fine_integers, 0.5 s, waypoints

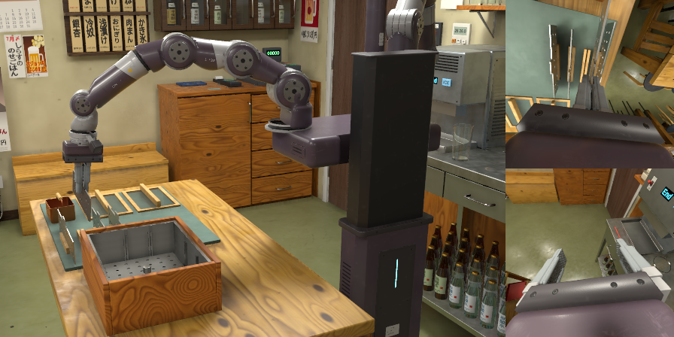R 372 -446 1180, 84 -22 -50, -11 -96 24, 94. L 191 736 998, 2 10 -100, 0 100 10, 6. Base. Camera -1310 958 1464, 87 -42 -28, -43 -90 0
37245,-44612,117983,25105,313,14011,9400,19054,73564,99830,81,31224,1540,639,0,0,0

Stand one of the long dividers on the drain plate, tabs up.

37098,-44575,118045,25109,311,14030,9400,-767,70619,102824,294,31613,748,6,-9,-13,-3
